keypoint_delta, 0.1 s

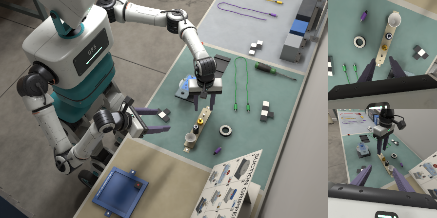R -82 1066 698, 66 63 40, 52 0 -85, 80. L 95 1166 822, 0 100 1, -100 0 1, 52. Base. Camera 1243, -5 82 57, 100 6 0

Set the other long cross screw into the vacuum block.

R500500500500500500500500501 L501505495502501497502499501 B500500500
